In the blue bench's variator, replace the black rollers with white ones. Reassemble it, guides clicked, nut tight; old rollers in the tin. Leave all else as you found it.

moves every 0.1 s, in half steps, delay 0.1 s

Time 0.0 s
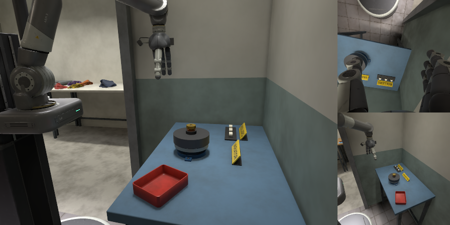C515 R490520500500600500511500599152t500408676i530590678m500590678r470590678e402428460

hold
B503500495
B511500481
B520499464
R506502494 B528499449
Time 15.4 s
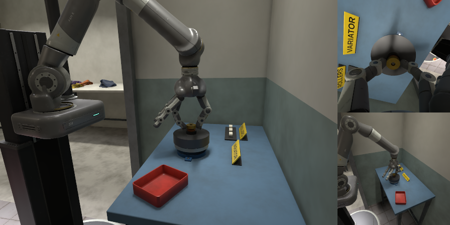C515 R518562435500600500404500474029t500471676i530624657m500523678r470625657e439435452

R501498496500400500500t500520493i500493506m500476490r500493506
R501498498500396500500t500520493i500492506m500474489r500493506
R501498498500394500500t500520493i500492506m500473489r500492506
R501498498500396500500i500492506r500492506
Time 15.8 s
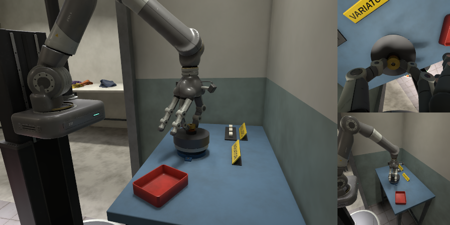C515 R518562435500600500443500417025t500474675i530616663m500522677r470617663e439435447

R501498498500396500500i500492505r500492506
R501498498500396500500i500492505r500492505
R501498498502396501500i500492505r500492505
R500498500502396501500i500492505r500493504
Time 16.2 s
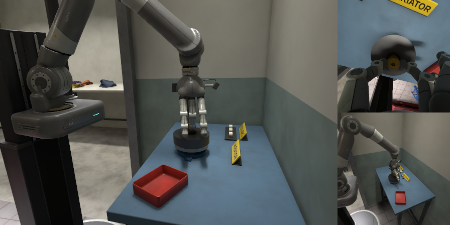C515 R518562434500600500530500405025t500474675i530606670m500522677r470606671e439435442

R500498500500396500500i500492504r500493504
R500498500500396500500i500492504r500494503
R500498500500396500500i500493504r500495503
R500498500500396500500
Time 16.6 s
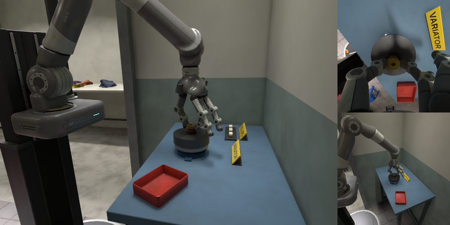C515 R519562435500600500585500447025t500474675i530598675m500522677r470600674e439435437

R500498500502396501500r500496501
R499498502501396503500r500499500
R499498502500396500500i500499500m500473488r500499500
R499498502500396500500r500498501
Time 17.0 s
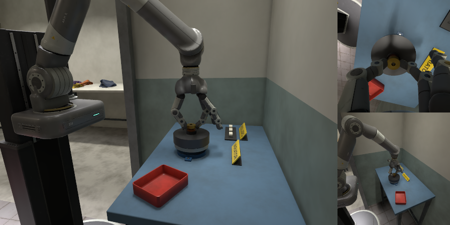C515 R519562435500600500594500534025t500474675i530595676m500522677r470598675e438435432

R499498502500396500500e499504470
R499498502500396500500
R497498501500396500500
R497498501499396502500
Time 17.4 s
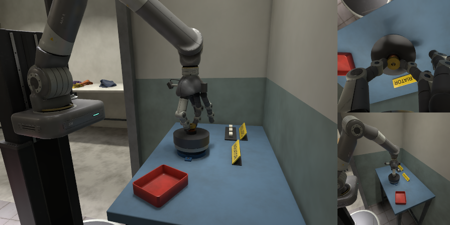C515 R518562435501600500549500587025t500474675i530594676m500522677r470595676e438436426

R497498501499396502500
R497498501500396500500
R497498501500396500500
R497498501500396500500
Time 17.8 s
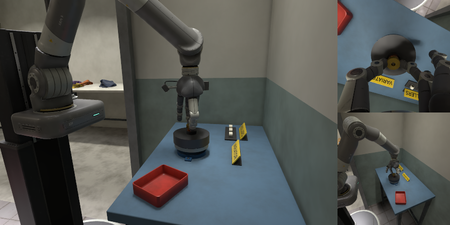C515 R518562435500600500462500592025t500474676i530594676m500522677r470595676e438437421

R497498501500394500500
R496498499500394500500
R498498499499416502500
R498498499499458502500
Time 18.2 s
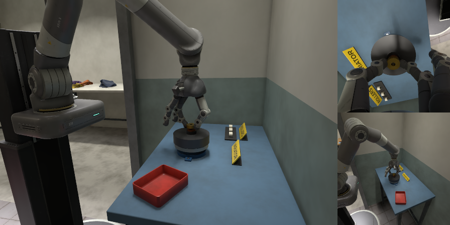C515 R518562435500600500412500547025t500474676i530594676m500522677r470595676e438439415

hold
hold
R497498501500504500500t500516495m500478492
R497498501500508500500t500506498m500491497
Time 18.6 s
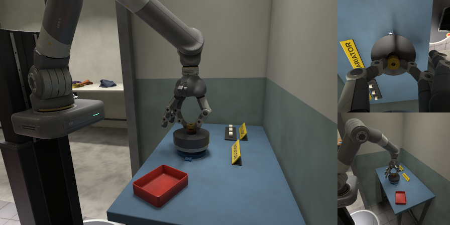C515 R518562435500600500412500547026t500473676i530594676m500522677r470595676e438439414

R497498501500508500500t500499500m500501500
R498498499500516500500t500498500m500502500
R498500499500550500500t500497500m500503500
R500500500500586500500t500497500m500503500
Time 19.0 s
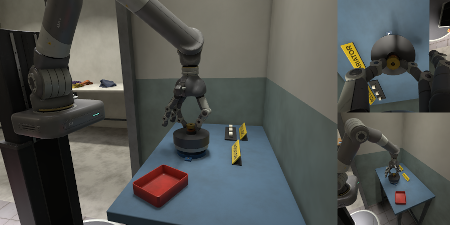C515 R518562435500600500422500563031t500471676i530594676m500525678r470595676e438439416

R499500502500602500500
R499498502498606499500
R500498500498606499500i500509496m500502500r500508496
R502500501500604500500i500517491m500502500r500517491
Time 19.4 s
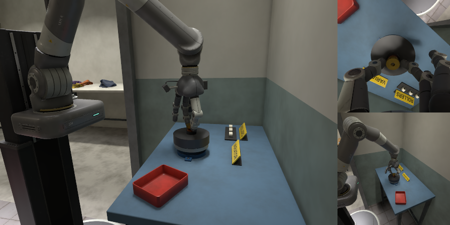C515 R518562435500600500491500600035t500468676i530596676m500527678r470596676e438437423

R503500499500604500500i500517491m500502500r500517490
R501500498500604500500i500516489r500516489
R501500498500604500500i500514489m500501500r500513490
R501500498500604500500i500511491r500511491
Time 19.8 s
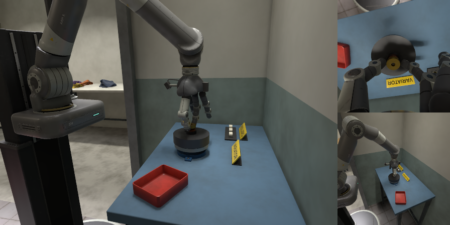C515 R518562435500600500573500568037t500468676i530619662m500529678r470619662e438436428

R502500501500604500500i500508494r500508494
R500498500498604499500i500504497
R501498498498604499500
R499500497500604500500
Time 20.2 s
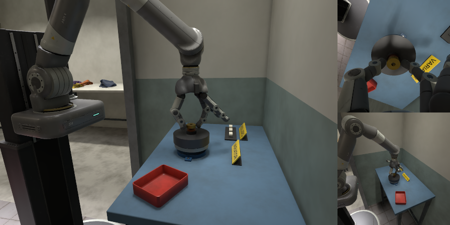C515 R519562435500600500600500504037t500468676i530624658m500529678r470625657e438435433

R499500497500604500500i500501498
R500500500500604500500
R499500502500604500500i500504496
R498500499498604499500i500503497
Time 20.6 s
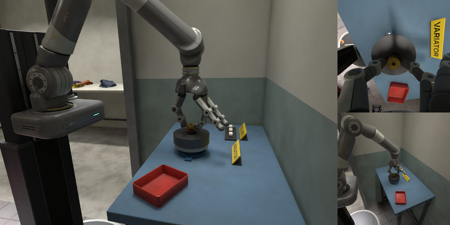C515 R518562435499600500565500424037t500468676i530621660m500529678r470624657e439435438

R499500497498604499500i500503497
R500500500500604500500i500503497
R500500500500602500500i500503497
R498500499500604500500i500503497
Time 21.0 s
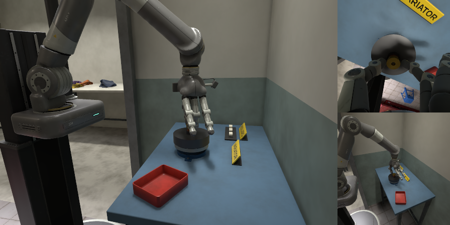C515 R518562434499600500500500400038t500468676i530619662m500529678r470624657e439435443

R497500501498604499500
R497500501498604499500i500503497
R498500499500604500500i500503497
R500500500500604500500i500503497
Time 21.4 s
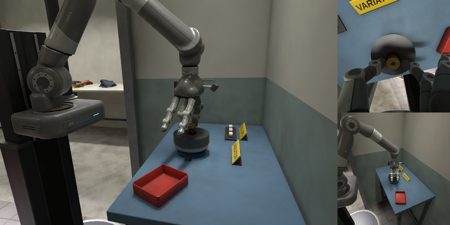C515 R518562435500600500427500431038t500468676i530617664m500529678r470624657e439435448

R500500500498604499500
R499500502498604499500i500505496
R499500502500584500500e501502515
R500500500500540500500
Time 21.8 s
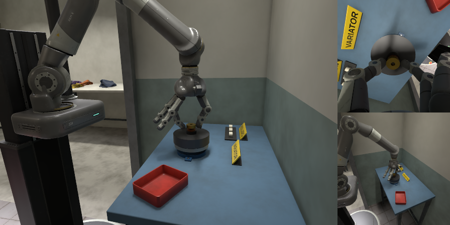C515 R518562435500600500400500502038t500468676i530619662m500529678r470624657e439436453

R499500497500510500500i500505496
Ri500505495
Ri500504496
R500500500500498500500t500506500m500495500
